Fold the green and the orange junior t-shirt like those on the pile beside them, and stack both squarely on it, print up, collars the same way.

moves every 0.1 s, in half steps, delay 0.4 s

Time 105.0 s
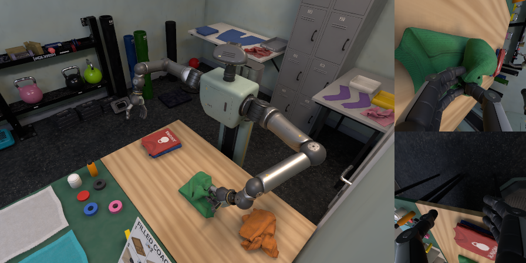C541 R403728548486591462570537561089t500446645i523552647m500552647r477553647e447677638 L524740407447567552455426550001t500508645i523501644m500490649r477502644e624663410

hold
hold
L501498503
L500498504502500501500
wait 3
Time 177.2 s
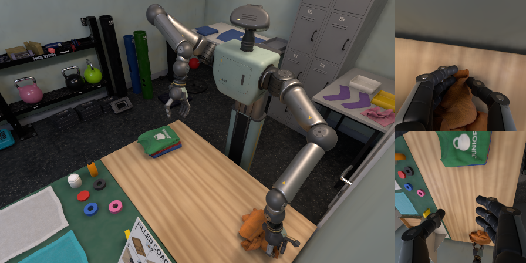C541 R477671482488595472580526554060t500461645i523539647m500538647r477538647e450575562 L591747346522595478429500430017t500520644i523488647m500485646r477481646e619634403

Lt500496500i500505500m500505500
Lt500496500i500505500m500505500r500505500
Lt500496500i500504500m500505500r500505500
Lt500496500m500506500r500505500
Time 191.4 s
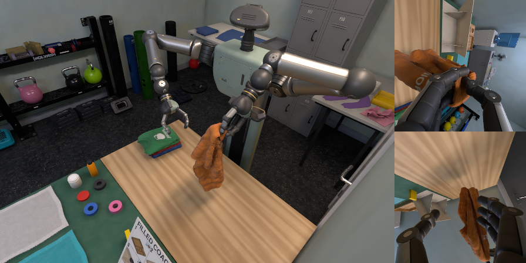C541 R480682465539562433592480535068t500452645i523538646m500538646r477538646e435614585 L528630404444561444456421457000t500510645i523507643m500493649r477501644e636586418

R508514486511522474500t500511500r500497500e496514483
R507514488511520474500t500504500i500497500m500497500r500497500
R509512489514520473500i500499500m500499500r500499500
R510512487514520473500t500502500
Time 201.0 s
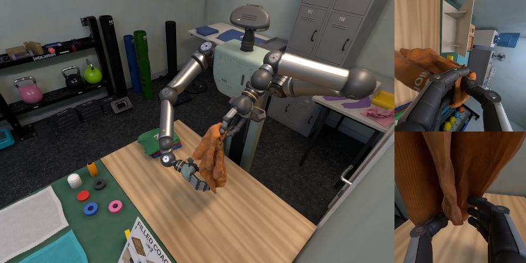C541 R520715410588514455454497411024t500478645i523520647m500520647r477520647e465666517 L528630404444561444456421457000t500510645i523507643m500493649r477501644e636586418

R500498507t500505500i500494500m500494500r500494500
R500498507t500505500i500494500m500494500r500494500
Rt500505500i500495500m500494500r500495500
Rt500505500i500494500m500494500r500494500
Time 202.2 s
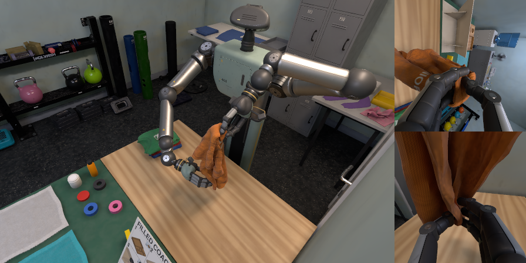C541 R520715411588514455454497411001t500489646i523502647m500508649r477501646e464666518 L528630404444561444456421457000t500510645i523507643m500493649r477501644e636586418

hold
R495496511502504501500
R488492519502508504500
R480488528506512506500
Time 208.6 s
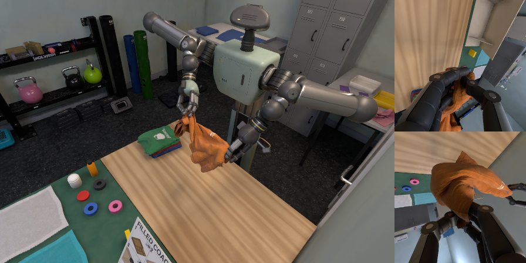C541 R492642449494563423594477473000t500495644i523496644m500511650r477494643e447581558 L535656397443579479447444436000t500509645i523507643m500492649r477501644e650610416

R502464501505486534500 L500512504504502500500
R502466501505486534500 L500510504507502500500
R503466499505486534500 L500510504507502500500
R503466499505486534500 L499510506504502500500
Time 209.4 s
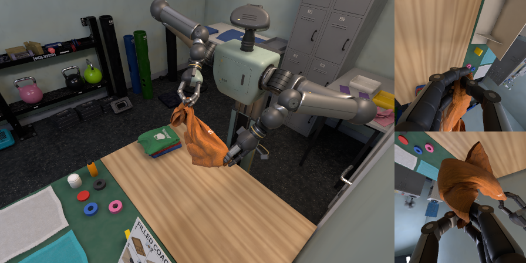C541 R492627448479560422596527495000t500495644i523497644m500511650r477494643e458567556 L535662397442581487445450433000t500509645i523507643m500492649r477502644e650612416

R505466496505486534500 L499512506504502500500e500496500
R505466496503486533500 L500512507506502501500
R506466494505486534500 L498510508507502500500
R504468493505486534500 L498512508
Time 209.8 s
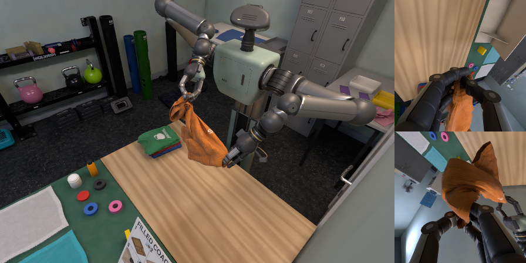C541 R493620446473557422586550506000t500495644i523497644m500511650r477494643e465561555 L534665398442581492444453432000t500509645i523507643m500492649r477502644e650613415

R505468491503486533500 L498512508504500500500
R506472494503488530500 L498510508506502501500
R506474494503490525500 L499508506504502500500
R505480496502492520500 L499506506503502499500
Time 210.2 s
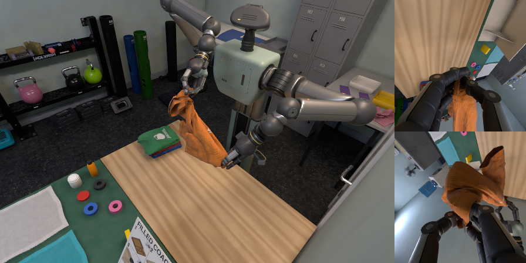C541 R494613444467552421569570517000t500495644i523498645m500512650r477494643e471556554 L534668399442582496443456431000t500509645i523507643m500492649r477502644e649612415

R503486499502494513500 L500502504503500499500
R501492503 L500500504
R500496504501500503500
hold
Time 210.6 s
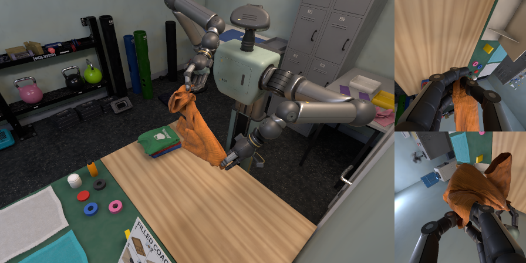C541 R496608442464547420553581524000t500495644i523498645m500512650r477494643e475554553 L534670400442582500442459430000t500509645i523507643m500492649r477502644e649613415

R500498504
hold
hold
R500498504
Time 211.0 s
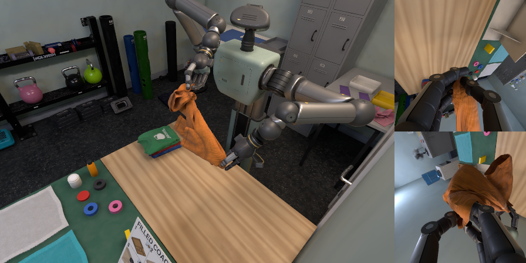C541 R495607442463547420551582525000t500495644i523499645m500512650r477494643e476553553 L533671400442582500442459429000t500509645i523507643m500492649r477502644e649613415

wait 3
L493506512502502501500
L482514522503502499500
L472522534506502499500
L464528543507502500500
L459532548509502501500
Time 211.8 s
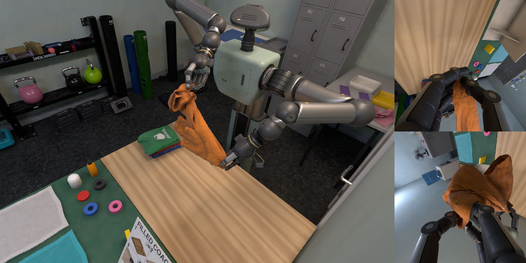C541 R496607442463547420551582525000t500495644i523499645m500512650r477494643e475553553 L533671400442581500442459429000t500509645i523507643m500492649r477502644e649613415

L460532546508502502500
L465528542506504501500e460492485
L471522536506504501500e465488488
L478516529e473496490
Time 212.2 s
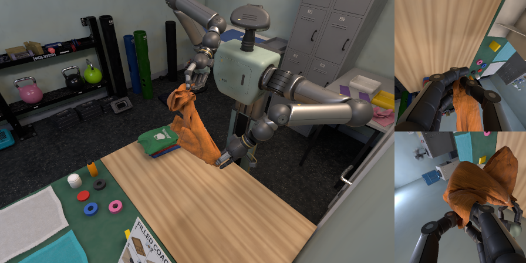C541 R495607442463547420551582525000t500495644i523498645m500512650r477494643e475553553 L527677408443582505441463428000t500508645i523507643m500492649r477502643e642611411

L485512521504500500500e481496493
L493504512e486500496
L499500506500500500500
hold
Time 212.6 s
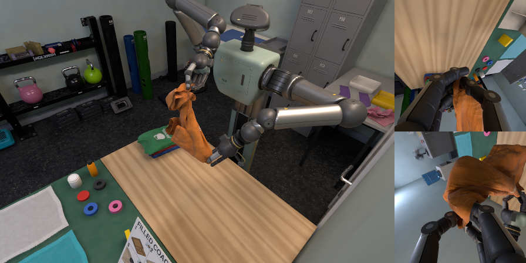C541 R495607442463547420551582525000t500495644i523498645m500512650r477494643e476553553 L519683416442581511440466428000t500508645i523507643m500492649r477502643e635609409

hold
Lt500486493
Lt500497497i500489503m500504497r500490503
Lt500520502i500469506m500483500r500471506
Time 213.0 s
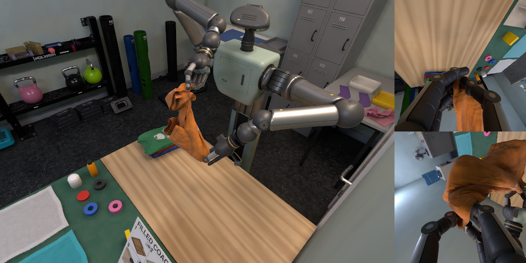C541 R495607442463547420551582525000t500495644i523498645m500512650r477494643e476553553 L518684418442581512440467427000t500508645i523507643m500492649r477502643e633609408

Lt500537501i500450504m500469499r500457504
Li500460501m500464498
Lt500528499m500474498r500479499
Li500486498m500485498r500486498
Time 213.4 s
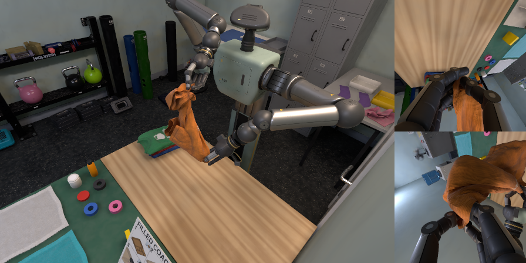C541 R495607442463547420551582525000t500495644i523498645m500512650r477494643e476553553 L518684418442581512440467427000t500509644i523502645m500491649r477498645e633609408

hold
hold
hold
hold
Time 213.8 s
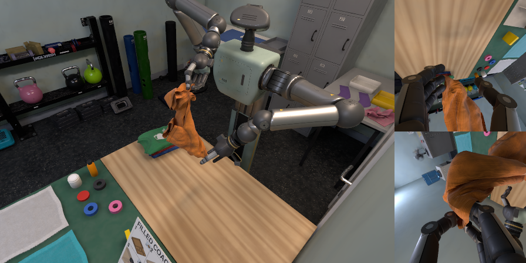C541 R495607442463547420551582525000t500495644i523498645m500512650r477494643e476553553 L518684418442581512440467427070t500544646i523458648m500457647r477459648e633609408

hold
hold
hold
hold
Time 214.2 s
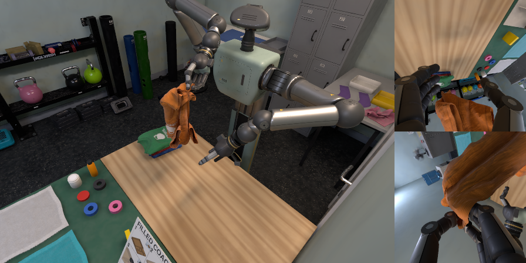C541 R495607442463547420551582525000t500495644i523498645m500512650r477494643e476553553 L518684418442581512440467427079t500549645i523452647m500452647r477452647e634609408

L505496496502500501500
L512492491505502503500
L522488483506502506500
L528484477507502507500
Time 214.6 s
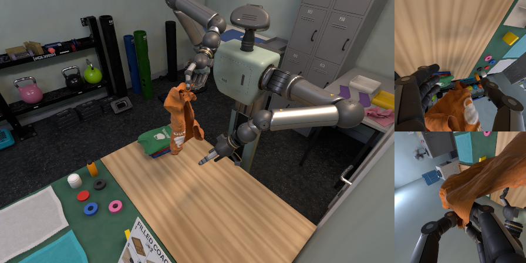C541 R495607442463547420551582525000t500495644i523498645m500512650r477494643e476553553 L518684418442581512440467427080t500549645i523452647m500452647r477452647e634609408

L529484476511504509500
L527484475511504509500
L527486475510502506500
L528484473510502506500
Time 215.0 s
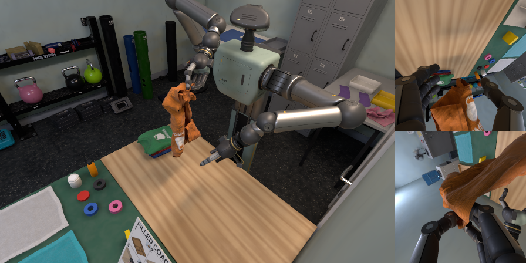C541 R495607442463547420551582525000t500495644i523498645m500512650r477494643e476553553 L521683414440579515440468427080t500549645i523452647m500452647r477452647e640613410

L529484476509504508500
L529484476509504508500
L529484476511502509500
L529486476512502507500
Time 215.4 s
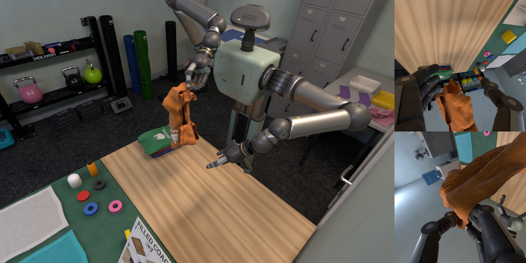C541 R496607442463547420551583525000t500495644i523498645m500512650r477494643e475553553 L527679408436573523440471426080t500549645i523452647m500452647r477452647e648617413

L530486474510502506500
L528484473509502508500
L529484476509504508500
L529484476509504508500
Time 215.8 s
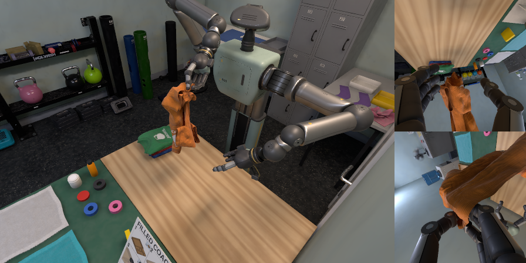C541 R496607442463547420551582525000t500495644i523498645m500512650r477494643e475553553 L534676402432567530440473425080t500549645i523452647m500452647r477452647e652620416

L525486478509502508500
L523488481509502505500
L518490485507502504500
L512492491505502503500
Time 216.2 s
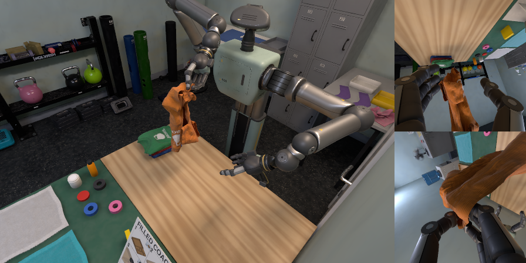C541 R495607442463547420551582525000t500495644i523498645m500512650r477494643e475553553 L540673396429560537440476424080t500549645i523452647m500452647r477452647e655622418

hold
hold
hold
hold
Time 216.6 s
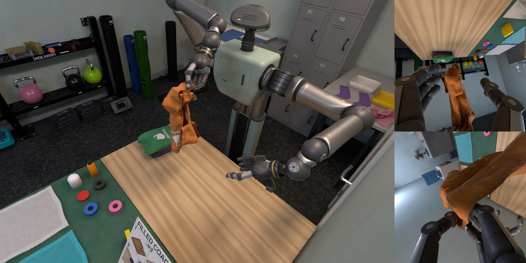C541 R496607442463547420551582525000t500495644i523498645m500512650r477494643e475553553 L545671392427555541440478423080t500549645i523452647m500452647r477452647e655622418

L501498503
hold
hold
hold
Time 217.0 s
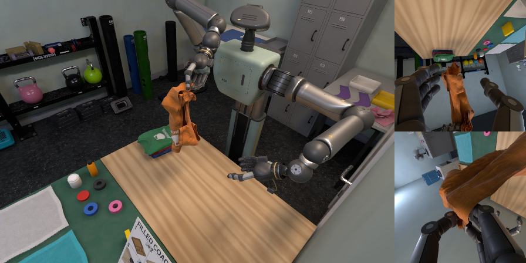C541 R495607442463547420551582525000t500495644i523498645m500512650r477494643e475553553 L545671392427554542440478423080t500549645i523452647m500452647r477452647e655622418

hold
hold
hold
hold
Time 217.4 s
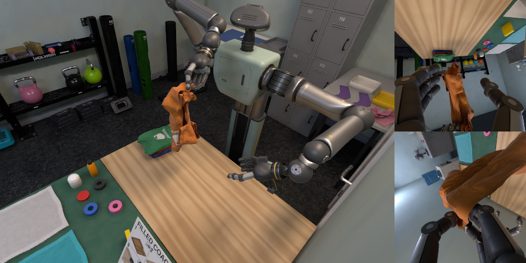C541 R495607442463547420551582525000t500495644i523498645m500512650r477494643e475553553 L545671391427554542440478423080t500549645i523452647m500452647r477452647e655622418

hold
hold
hold
hold
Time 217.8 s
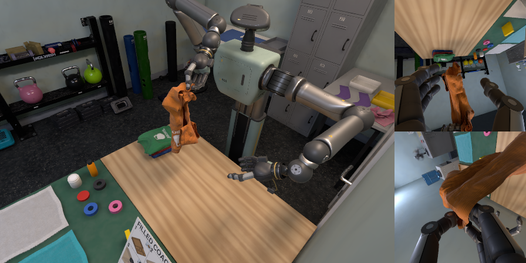C541 R495607442463547420551582525000t500495644i523498645m500512650r477494643e475553553 L545671391427554542440478423080t500549645i523452647m500452647r477452647e655622418

hold
hold
hold
hold
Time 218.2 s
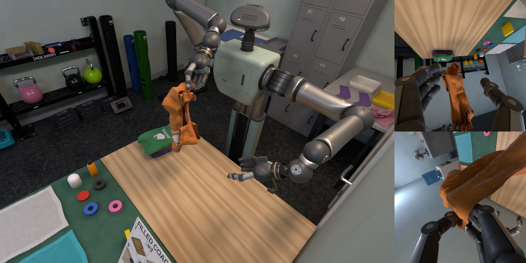C541 R495607442463547420551582525000t500495644i523498645m500512650r477494643e475553553 L545671391427554542440478423080t500549645i523452647m500452647r477452647e655622418

hold
hold
hold
hold
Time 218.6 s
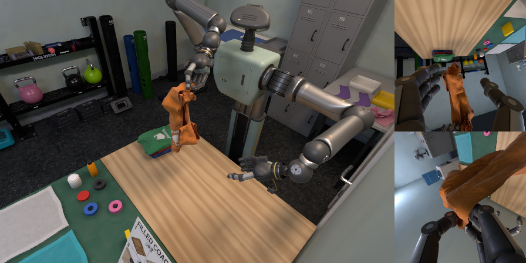C541 R495607442463547420551582525000t500495644i523498645m500512650r477494643e475553553 L545671391427554542440478423080t500549645i523452647m500452647r477452647e655622418

hold
hold
hold
hold
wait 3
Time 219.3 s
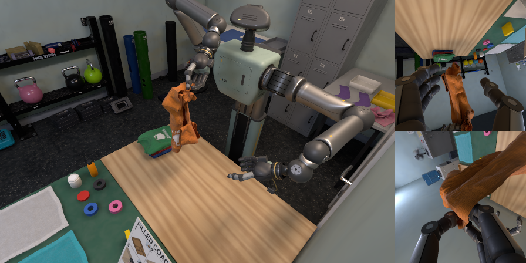C541 R495607442463547420551582525000t500495644i523498645m500512650r477494643e475553553 L545671391427554542440478423080t500549645i523452647m500452647r477452647e655622418

hold
hold
hold
L498482503502500501500t500497500i500502500m500503500r500502500
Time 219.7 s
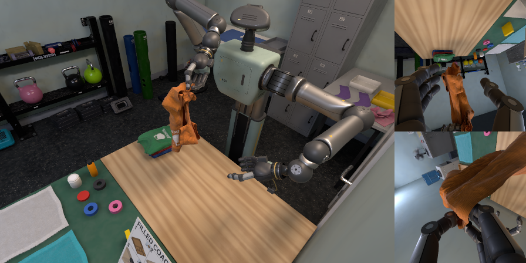C541 R495607442463547420551582525000t500495644i523498645m500512650r477494643e475553553 L545671391427554542440478423080t500549645i523452647m500452647r477452647e655622418

L497462505504502505500t500493500i500505500m500506500r500505500
L493442507507502507500t500490500i500509500m500509500r500509500
L489430510509502508500t500490500i500511500m500511500r500511500
L486428515509504508500t500492500i500511500m500511500r500512500
L485430517511504509500t500492500i500512500m500512500r500512500
L481430519511502509500t500490500i500512500m500512500r500512500
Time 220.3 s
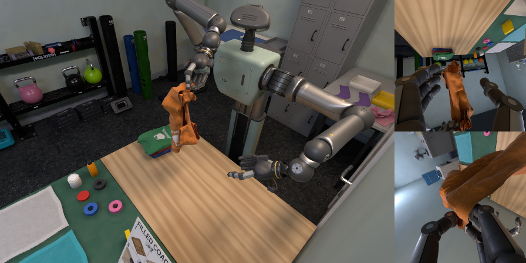C541 R495607442463547420551582525000t500495644i523498645m500512650r477494643e475553553 L545665392426552544440478423072t500546645i523455647m500456646r477455647e655621418

L480434521511502509500t500489500i500512500m500512500r500511500
L479438522511504509500t500488500i500506500m500505500r500506500
L478440524511504509500t500494500i500505500m500505500r500505500
L477442526511502509500t500494500
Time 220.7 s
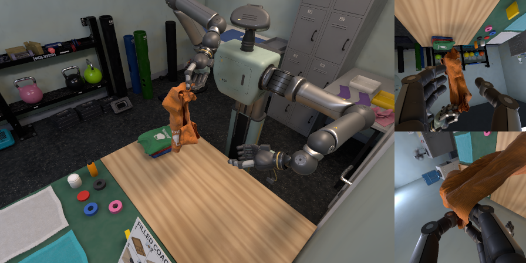C541 R495607442463547420551582525000t500495644i523498645m500512650r477494643e475553553 L541650394424543549439481423050t500536645i523468647m500469647r477469647e654620417

L477446526511502509500t500496498i500504499r500503499
L475448529512502507500t500498500i500501500m500501500r500501500
L471450532515500507500t500499500
L467454534516500508500
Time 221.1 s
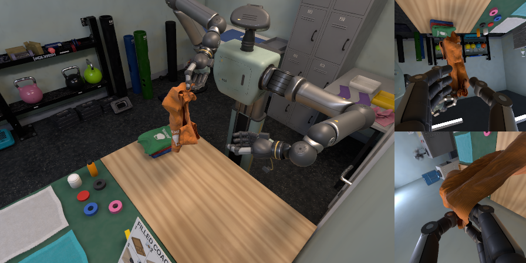C541 R495607442463547420551582525000t500495644i523498645m500512650r477494643e475553553 L536637399423534554439483423030t500526645i523477647m500478647r477477647e653619417

L464456539516500508500
L462458542516498505500
L458460545516498505500e488496493
L460466541515500507500e486490492
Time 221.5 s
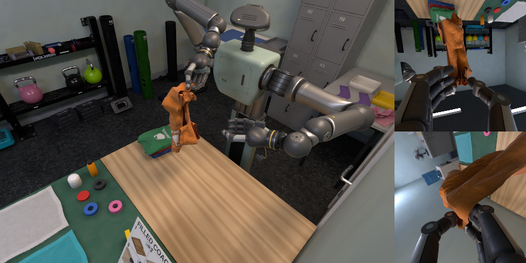C541 R495607442463547420551582525000t500495644i523498645m500512650r477494643e475553553 L530626404422525557439488422026t500523645i523479647m500479647r477479647e652619416

L464472539513500506500e485494491
L474480531510498504500
L484488523508498502500
L492492514503500502500
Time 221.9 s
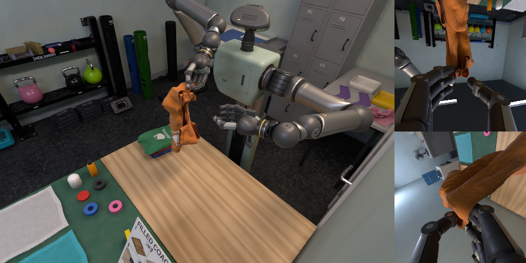C541 R495607442463547420551582525000t500495644i523498645m500512650r477494643e475553553 L521617413420514559440495420026t500523645i523479647m500479647r477479647e650618415

hold
hold
hold
L497500505502502504500
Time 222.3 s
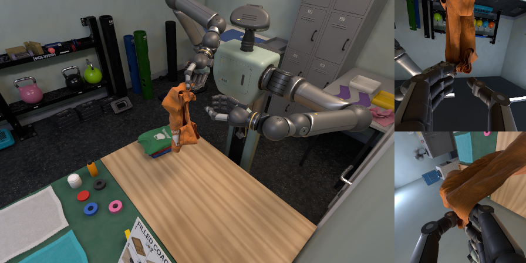C541 R495607442463547420551582525000t500495644i523498645m500512650r477494643e476553553 L516613419420508559440499420026t500523645i523479647m500479647r477479647e648618414

L493502507504502505500
L486504510507504507500
L483502513510506511500
L479504515512508512500
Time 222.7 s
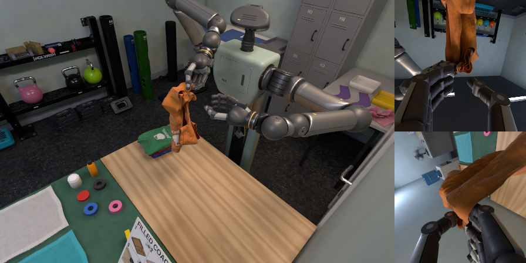C541 R496607442463547420551583525000t500495644i523498645m500512650r477494643e476553553 L516613419420507560440499420026t500523645i523479647m500479647r477479647e648619413

L477502521510508511500
L476502523510506511500
L475502522510506511500
L473500525508504510500
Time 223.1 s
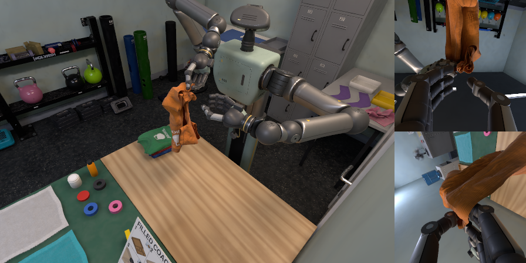C541 R495607442463547420551582525000t500495644i523498645m500512650r477494643e476553553 L512614421423497563437500423026t500523645i523479647m500479647r477479647e644620411

L472498527506502506500
L473498528503502502500
L476498527
L481498523
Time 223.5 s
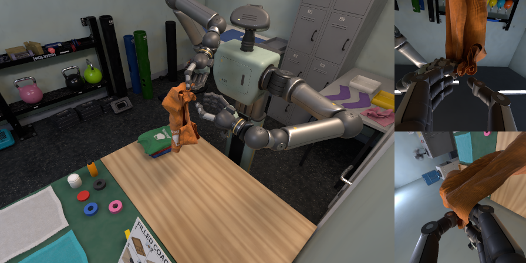C541 R495607442463547420551582525000t500495644i523498645m500512650r477494643e476553553 L506614425426487566433500425026t500523645i523479647m500479647r477479647e637622408

L487498518
hold
L499498506
hold
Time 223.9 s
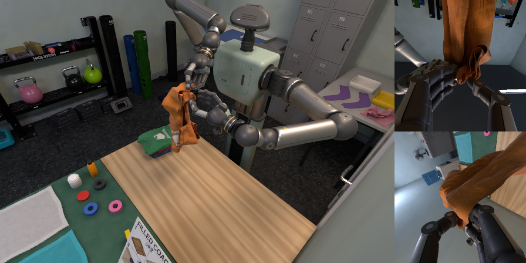C541 R495607442463547420551582525000t500495644i523498645m500512650r477494643e476553553 L501614430427485567433501426026t500523645i523479647m500479647r477479647e633622406

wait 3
L500498504
hold
L500498504
hold
hold
Lt500496500i500504500m500503500r500504500
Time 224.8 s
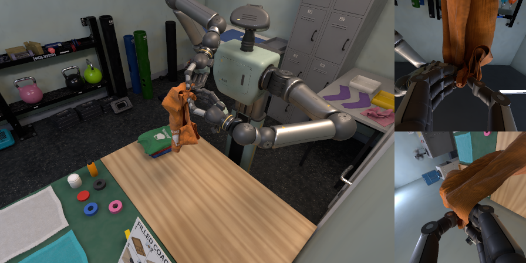C541 R495607442463547420551582525000t500495644i523498645m500512650r477494643e476553553 L500614431427485567433501426026t500523645i523479647m500479647r477479647e632622406

Lt500495500i500506500m500505500r500506500
Lt500495500m500505500
Lt500495500i500506500m500505500r500506500
Lt500495500i500506500m500505500r500506500
Lt500495500i500506500m500505500r500506500
Lt500495500i500506500m500505500r500506500
Lt500495500i500506500m500505500r500506500
